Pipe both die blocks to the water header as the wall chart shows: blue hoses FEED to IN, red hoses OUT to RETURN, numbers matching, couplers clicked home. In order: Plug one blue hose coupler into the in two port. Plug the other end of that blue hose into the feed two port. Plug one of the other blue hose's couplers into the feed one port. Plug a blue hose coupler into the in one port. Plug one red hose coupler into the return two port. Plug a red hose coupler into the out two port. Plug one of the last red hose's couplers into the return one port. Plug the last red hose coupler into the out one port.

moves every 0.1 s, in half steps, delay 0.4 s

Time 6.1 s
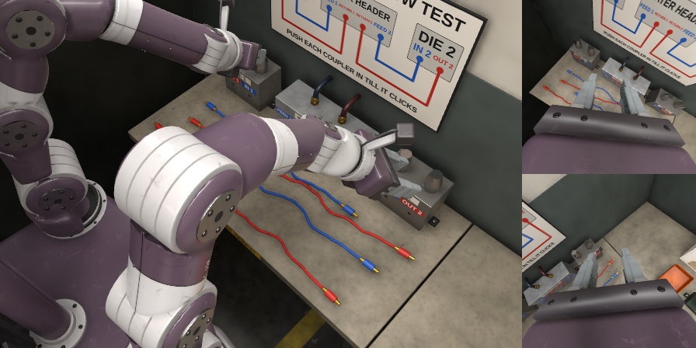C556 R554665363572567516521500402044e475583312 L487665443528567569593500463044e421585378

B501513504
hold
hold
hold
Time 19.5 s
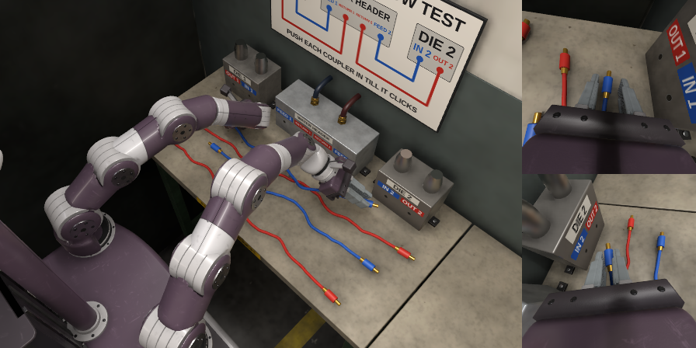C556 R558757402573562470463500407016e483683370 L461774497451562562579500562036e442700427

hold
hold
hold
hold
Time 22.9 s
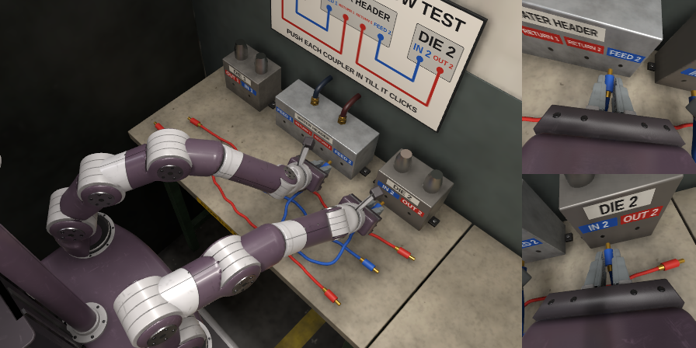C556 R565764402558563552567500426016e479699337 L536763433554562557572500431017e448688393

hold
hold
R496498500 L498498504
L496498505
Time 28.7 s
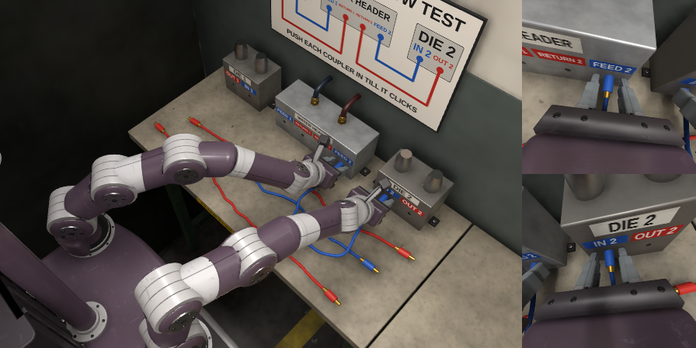C556 R571765409557562554569500428035e486700342 L545765437557562555569500428036e452695396

R495496456496534505500 L418490542500462500500
R505498462498536501500 L427494549501460502500
R510498471501536497503 L432496550501460502500
R513500476501536495500 L436496552500462500500
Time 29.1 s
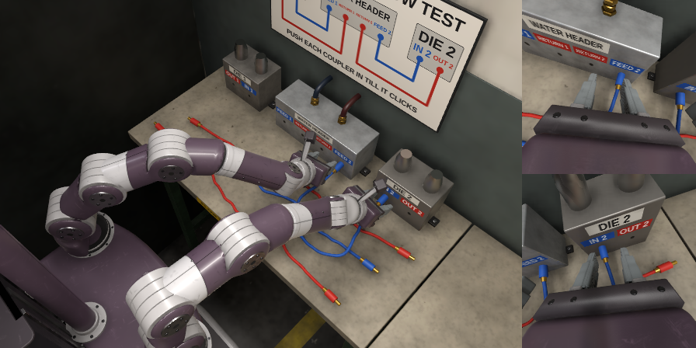C556 R567757401564564543555501417041e484681342 L532757437546561564581500442044e447685392

R513498478501536495500 L440498555500462500500
R511496479500534496500 L442498551499462503500
R509498480500534496500 L442498547501462502500
R504498479501536497500 L439498542500462500500
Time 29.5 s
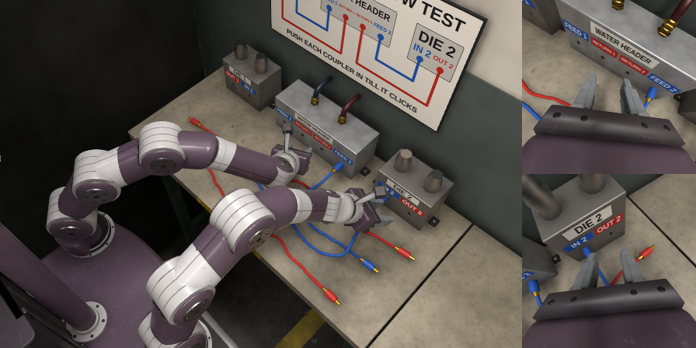C556 R568757393572565524531501405044e486672347 L517755446526561574594500467044e444682394

R500498477501536497500 L434498535500462500500
R493498474499534498500 L431498525500462500500
R487496475499534498500 L427498518501462502500
R481498472499534498500 L426498512501462502500
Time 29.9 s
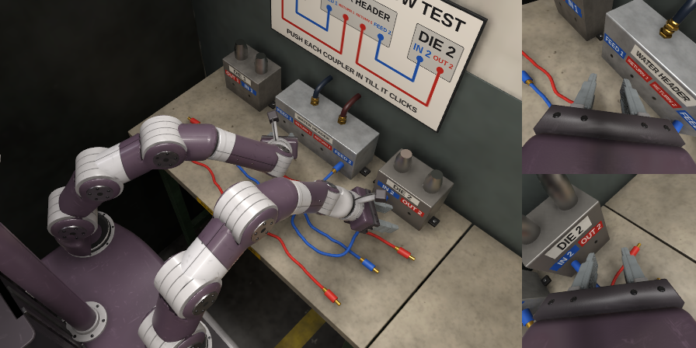C556 R571757388578563505505500400044e487673351 L504755457505562579600500494044e444683398

R478498471500536500500 L426498509500462500500
R472500473500536500500 L429500503500462500500
R467504473500534500500 L430502500500462500500
R465510472500534500500 L432508496500462500500
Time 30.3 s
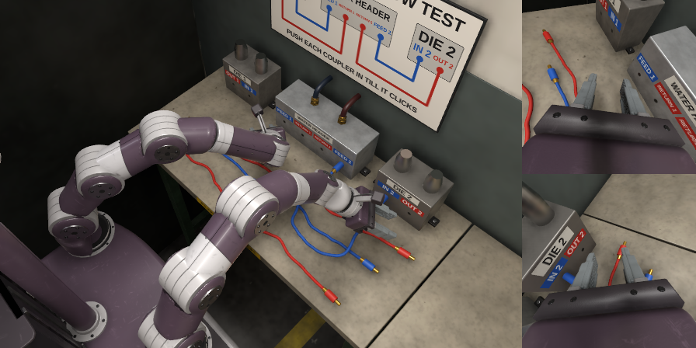C556 R571756383577562484479500402044e487675355 L490755463483562577598500521044e443683402

R463516473500536500500 L433516493501462502500
R461526474500536500500 L437526491499462503500
R461532477500532500500 L442532488498464501500
R474522488498520501500 L463520492500476500500
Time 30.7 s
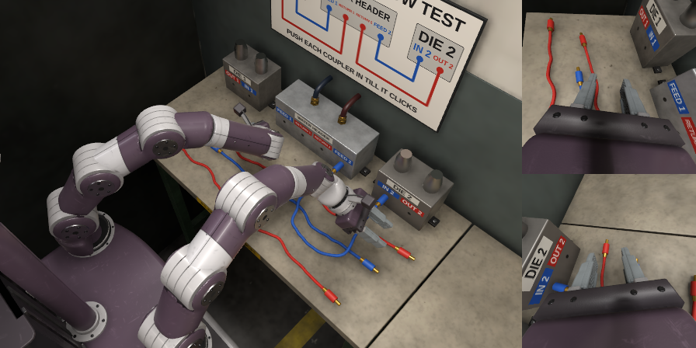C556 R565757376570562464454501411044e487677358 L475756464463562569588499547044e442682405

hold
L496500498
R498498497
hold
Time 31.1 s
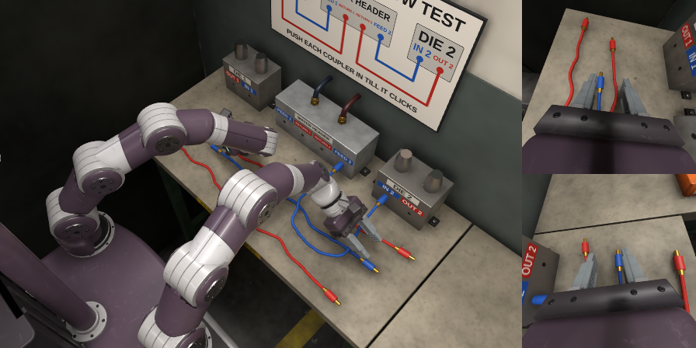C556 R557762371559561448433501426044e487681362 L462761462445562557572500569044e442685408

hold
R499498498
hold
R499498498
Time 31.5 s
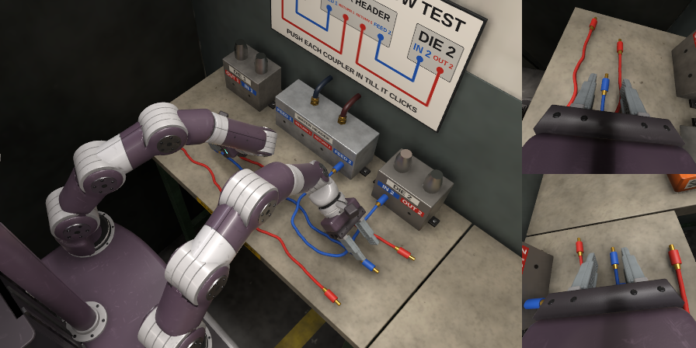C556 R555763371557561445431500428044e488682363 L460762462443561554569500572044e442685409

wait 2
R503526486502502499491 L486528508500500500492
R509552476 L476556514500498500500
R507554484 L481556511
R501540495 L492540502
R496520498 L496522498
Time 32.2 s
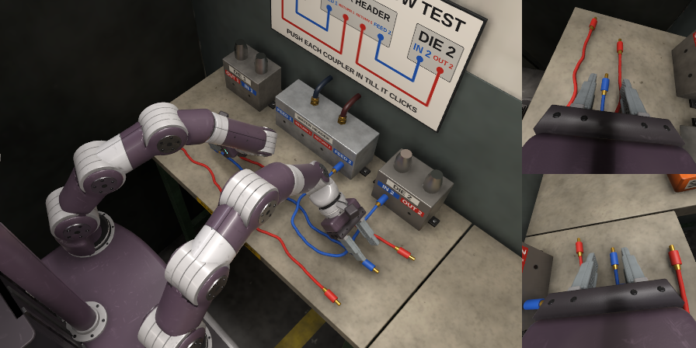C556 R556764370557561445431500428044e488682363 L460763462443562554569500572043e442685409

hold
hold
R499498498500500500464 L499498498500500500464
hold
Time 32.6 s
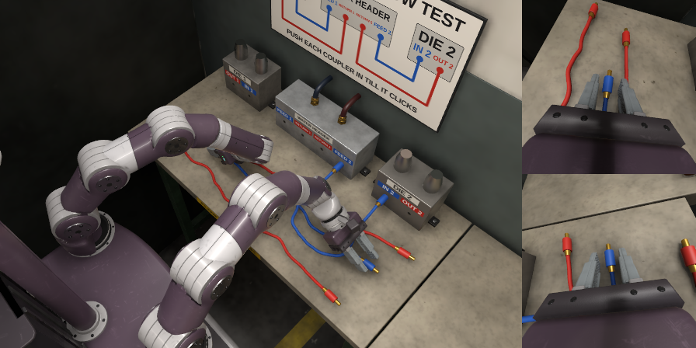C556 R557775367557561445430500429035e491688364 L457774464442561554568500573036e444691412

hold
L497498499
hold
hold
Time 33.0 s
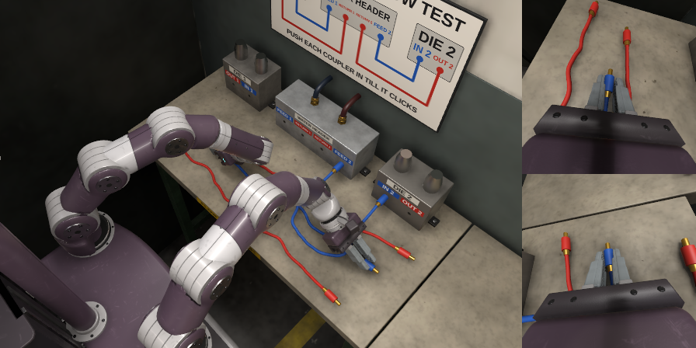C556 R557775367557561445430500428016e492688364 L457774464442561554568500573017e444692412

R480472486 L492470491
R461450470 L487446482499502498500
R440448450499498503500 L482446478499508498500
R426456442499494503500 L485458483500516500500
R425462452498490501500 L491464496500522500500
R436464475498486501500 L495464510500526500500
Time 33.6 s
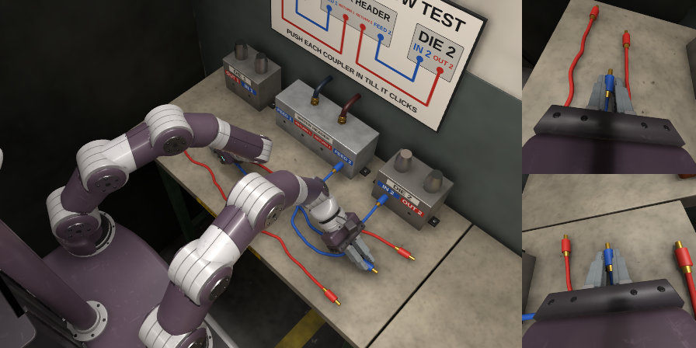C556 R555771365557561445430501428016e490686363 L456771463443562554569500573017e443690411

R460466526498476501500 L503464536500530500500
R485470576500466500500 L510468555500536500500
R495478601500464500500 L515480563500538500500
R496486605500462500500 L518488561502538499500
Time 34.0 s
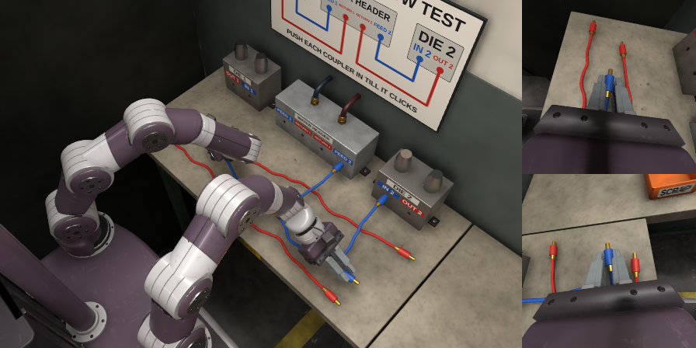C556 R540762355561562450436500423016e479672354 L454761461451562561578500563017e437679406

R492492607500460500500 L521492558502538499500
R489496609502460499500 L521494555502538499500
R484496613502460499500 L522496552502538499500
R480498615501460502500 L522498548499540498500
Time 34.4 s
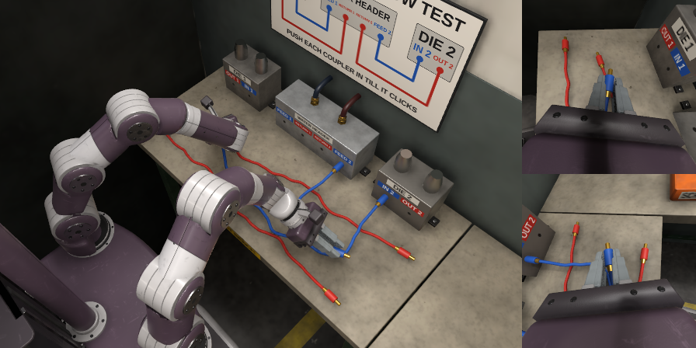C556 R537757371571561465456499410016e472668353 L456756473469562572592500540017e430674407

R476498615501460502500 L523498542499540498500
R472496613502460499500 L523498538499538498500
R465496612502460499500 L524498532497538499500
R460498613502460499500 L524498528497538499500
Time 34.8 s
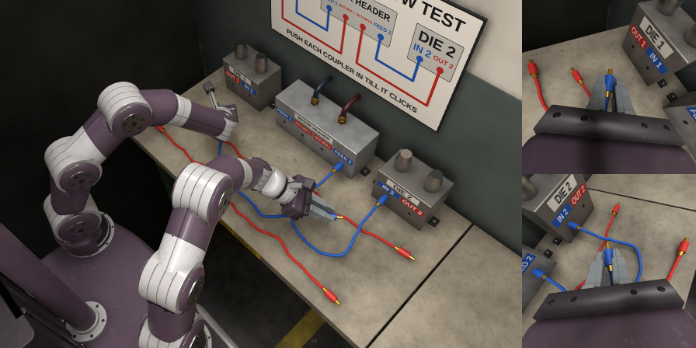C556 R534756395578562487484499401016e468670359 L461755485490562578599500512017e425672411

R459498614502460499500 L521498523497538499500
R455500608503462501500 L517500517496538500500
R451502604503462501500 L514504512494538501500
R446504605502460499500 L512506509496538500500
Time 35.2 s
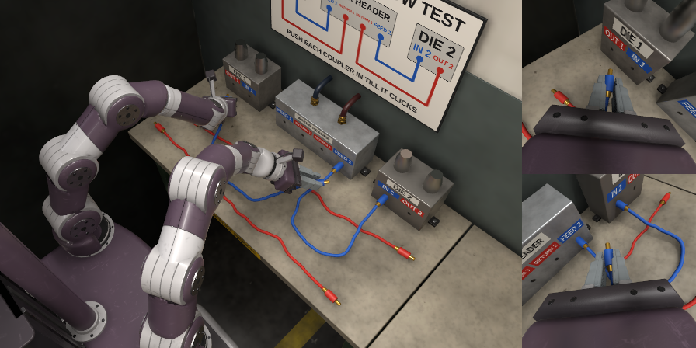C556 R528756420578562509512499401016e465673365 L466756493513563576599500483017e421672415

R445508598502462499500 L512508504497536499500e478520513
R445512591503466501500 L511512503499532498500
R451516574503470501500 L508516502501526497500
R460514557503476501500 L505514501504522495500
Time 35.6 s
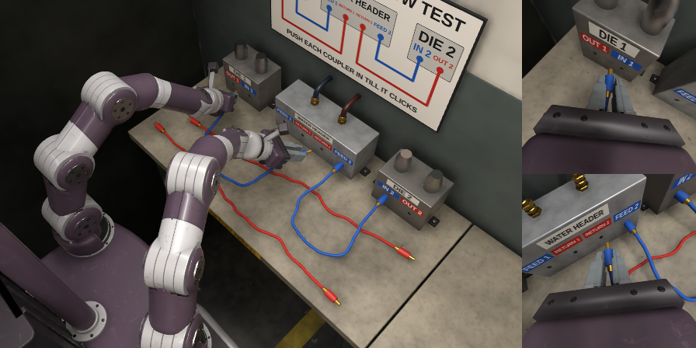C556 R518757444573562530539499408016e462678372 L470757497533566567590500456017e416672419

R463516548500478500500 L506516499507520496500
R469524546500480500500 L510524501507518496500
R479528543503484501500e501522513 L513526506504514495500e493566504
R489518525e500522516 L509516504502508496500e499536505
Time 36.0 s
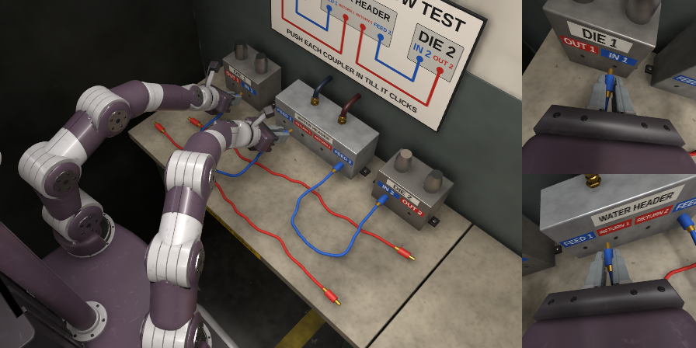C556 R507761462564562546559500419016e459685378 L472760499548566558578499437017e410682419

Re500510504 Le498512501
R498498497500498500500
hold
hold
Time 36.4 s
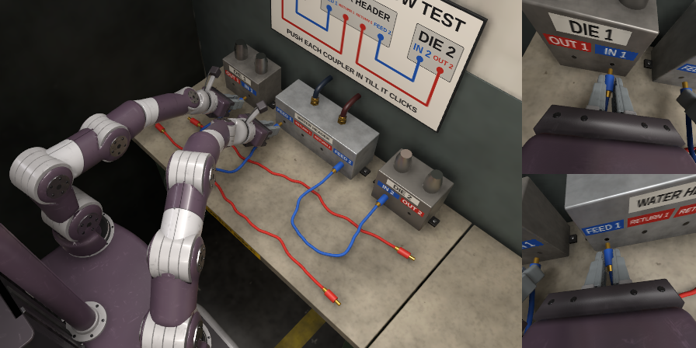C556 R501766472557562554569500427016e459691383 L474766500556563554569500428017e405701416

R499498498 L499500498
hold
hold
hold
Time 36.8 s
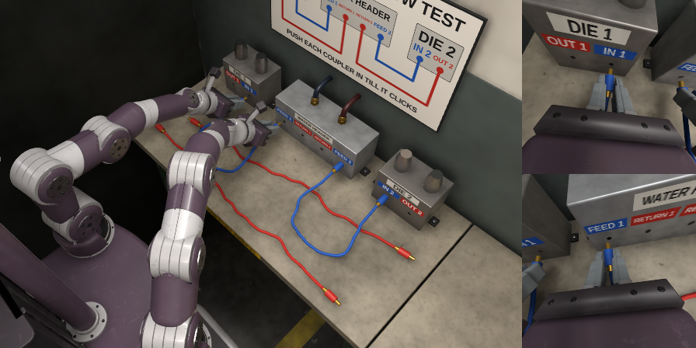C556 R501767472557562555569500428016e459692383 L474766500557562554569500428017e405702416

R502498496 L502496499
R508500498 L504496500
R510500497e504506502 L504496500e507490508
R508498498e503504501 L505496501
R507496500e504504502 L505496501
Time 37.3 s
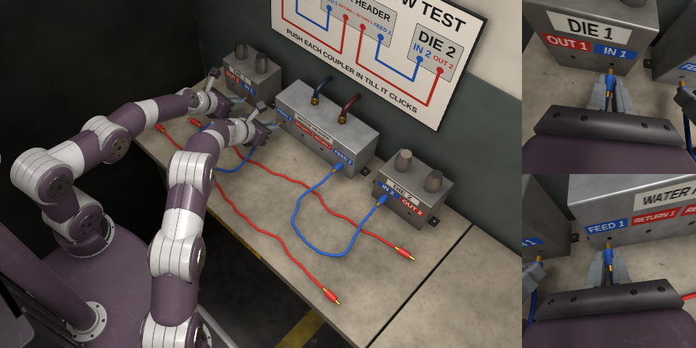C556 R501767472557562554569500428016e458692383 L474766500557562554569500428017e405702416

R505498501e502506503 L505496501
R507498503e502506503 L505498501
R507498503e505506504 L507498503e509494511
R508496505 L508496505
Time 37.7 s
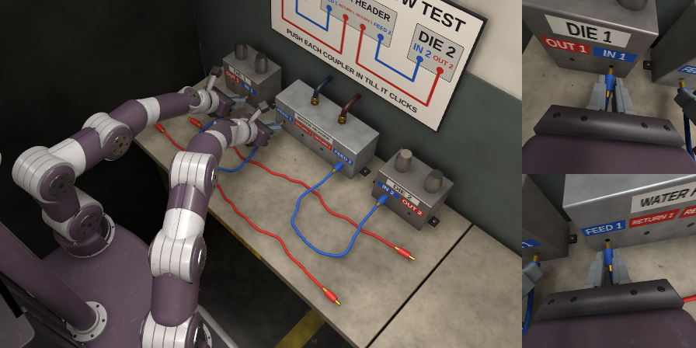C556 R503767472557562554569500428016e459692383 L475766500557562554569500428017e406701417

R507498503 L507498503
R505496501 L504496502
L503496501
L503496501
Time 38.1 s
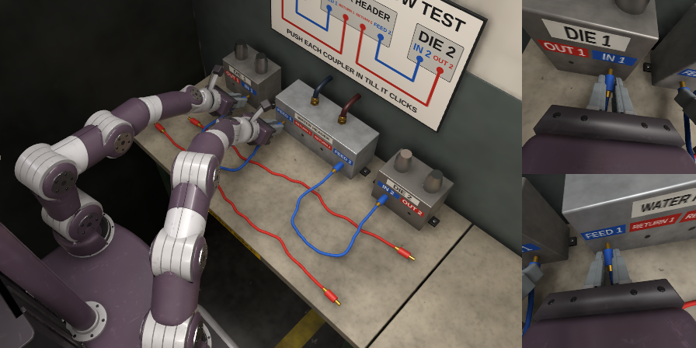C556 R504767474556562554569500428016e460693384 L477765502557562554569500428017e407700419

hold
L503496501
R508496505 L508496505
R512496509 L512496509
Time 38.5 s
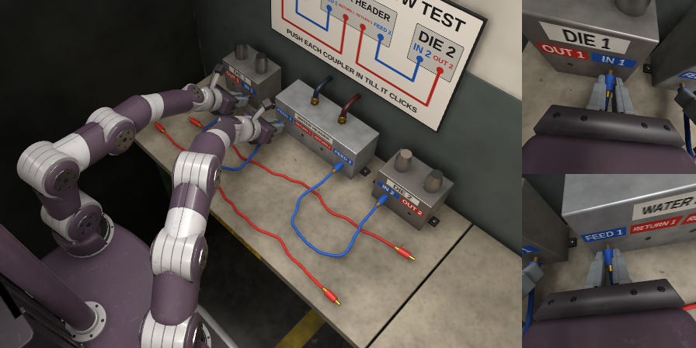C556 R505767474556563554570500428016e461694385 L478766502557562554569500428017e408700420

R516496511 L514496512
R516496511 L514496512
R521496515 L519496516
R523496519 L523496519
R523496519 L523496519
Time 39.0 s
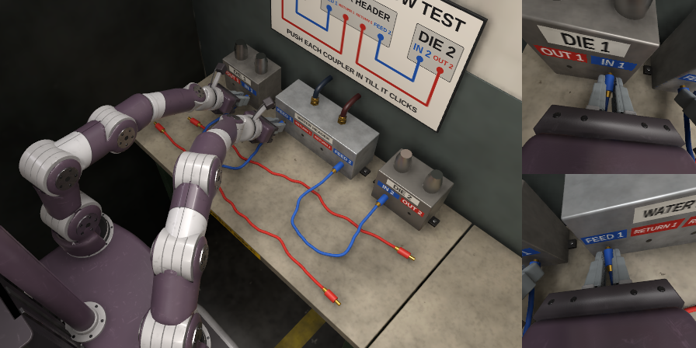C556 R505767475556563554569500428016e461695385 L479766503557563554569500428017e409699421

L514496512
R511496507 L510496508
R505496501 L504496502
R501496497 L499496498
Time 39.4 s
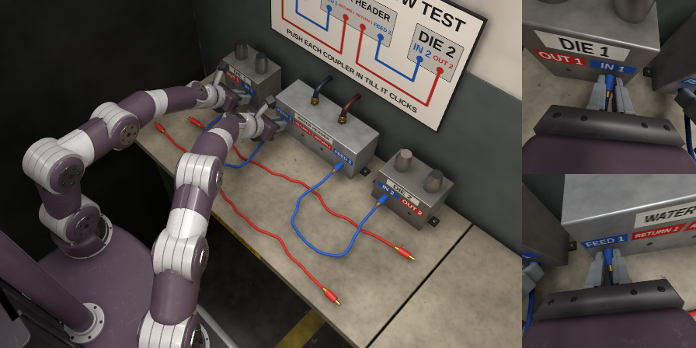C556 R507767476556564553569500428016e462697386 L480766504556563553569500428017e411699424

R498496492 L496496493
hold
R498496492 L496494493
hold
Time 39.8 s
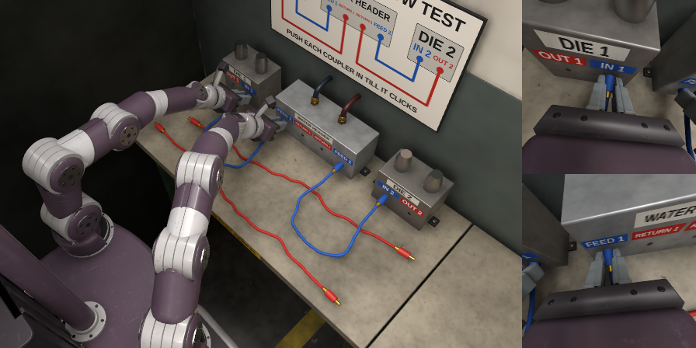C556 R507767476556563554569500428016e462696386 L480766504556563554569500428017e411699423

hold
R500496496500502500519 L498496497500500500519
R502496499 L502496499
hold
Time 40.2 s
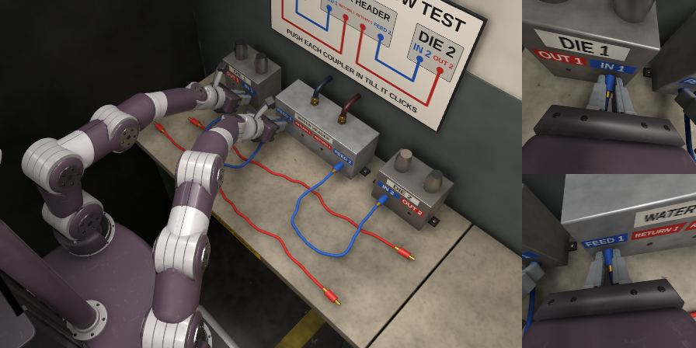C556 R507767476556562555570500428016e462695385 L480766504557562554569500428017e410700422

hold
hold
hold
L498498497
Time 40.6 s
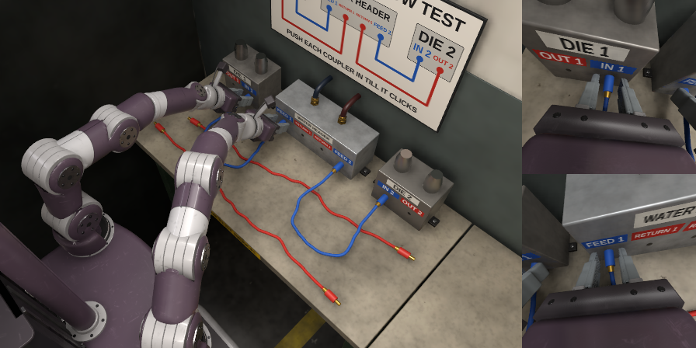C556 R507766476557562554569500428035e461695386 L480765504557562554569500428036e410700422

hold
hold
hold
hold
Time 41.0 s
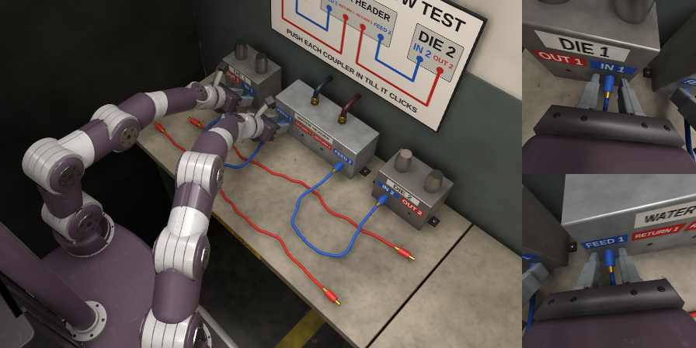C556 R507767476557562554569500428035e461696386 L480766504557562554569500428036e410700422

hold
R501496495 L501496495
hold
L502498496
L501498497
hold
R499494494 L497494495500498500500
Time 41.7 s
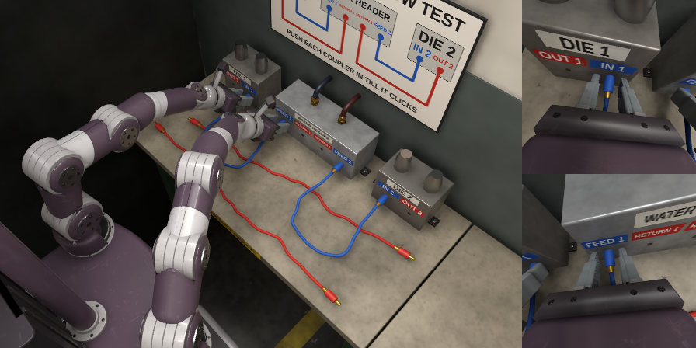C556 R507767476557562554569500428035e462695386 L480766504557562554569500428036e410700422

R491474482502506499500 L484472489502490499500
R487454463501514497505 L470450481502482499505
R499456436502522499500 L457454479498474504500
R518470410500526500503 L451470485494468506507
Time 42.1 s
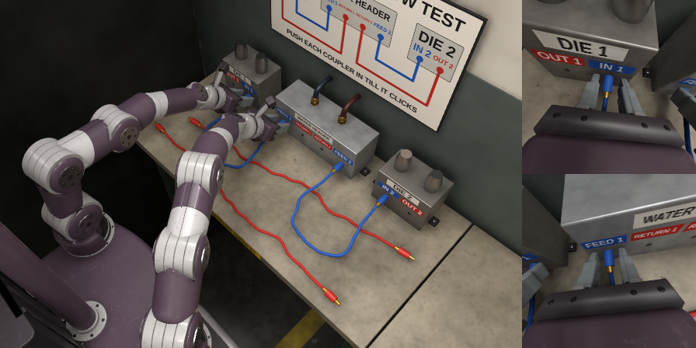C556 R507767476557562554569500428035e462695386 L480766504557562554569500428036e410700422

R537484403498528501500 L452484489491466505500
R547490404498528501500 L453490496493466504500
R554494407500530500500 L460494503498464504500
R560496413500530500500 L467496508503464501500
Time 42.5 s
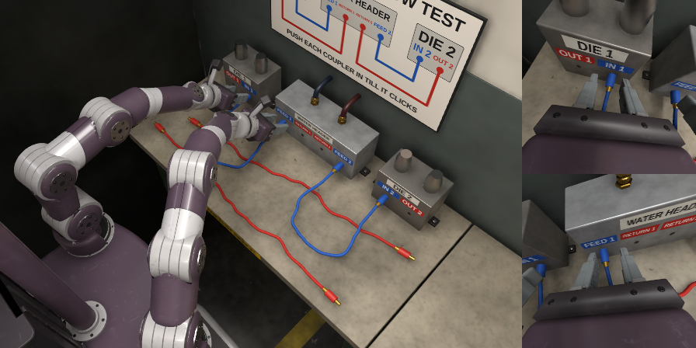C556 R506760468562561549562500422040e459688381 L474758501549562561578500437041e409687419

R565498419498530501500 L472498512504464500500
R570498418498530501500 L476498514504464500500
R569498421499530498500 L479500512505464501500
R569498421499530498500 L480498510505462501500
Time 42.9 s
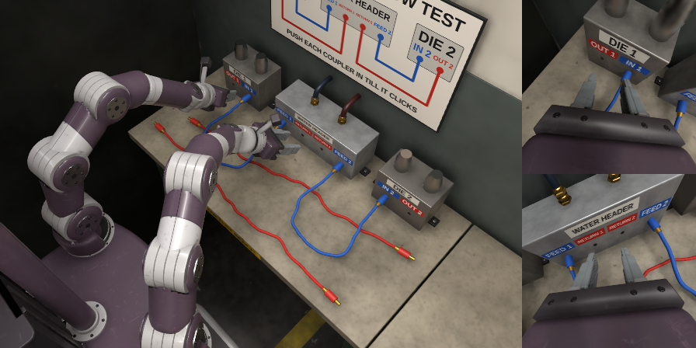C556 R515757448571561536545500411043e461679373 L465755501531566569591499459044e413672420

R568498422500532500500 L481498507503464501500
R567498420500532500500 L481498504503464501500
R565498421500530500500 L481498500503464501500
R562498425500530500500 L479498496502464499500
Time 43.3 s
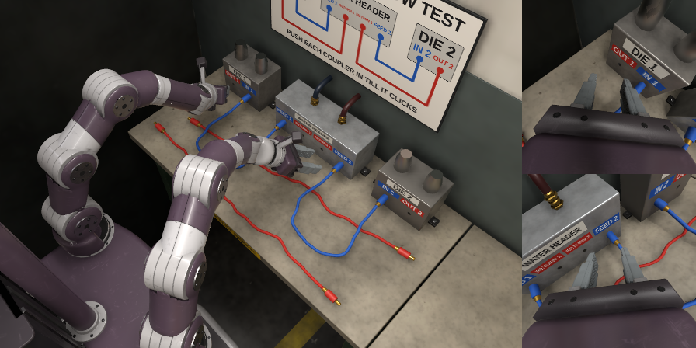C556 R530757432577561520525500403043e466677369 L459755504512563577599500485044e417673421

R562498428499530498500 L479498489502464499500
R560498429500530500500 L479498485501464502500
R557496428500530500500 L476498479501464502500
R554498430499528498500 L477498474500464500500
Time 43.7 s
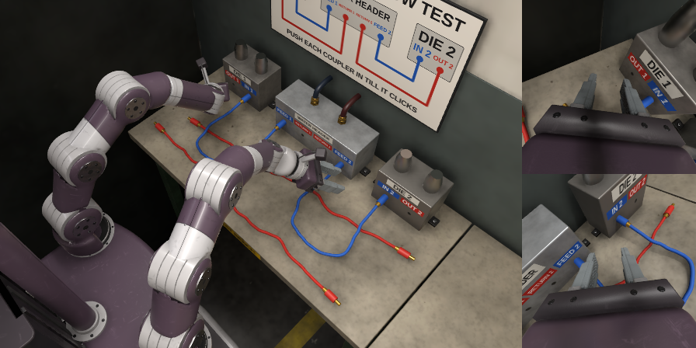C556 R544757415579561503503500400043e473677366 L455755506490562578599500512044e422676423

R551500434499528498500 L477500469500464500500
R552502436500530500500 L474504464500464500500
R552508439500530500500 L476508461500464500500
R552516439500528500500 L479516457500464500500
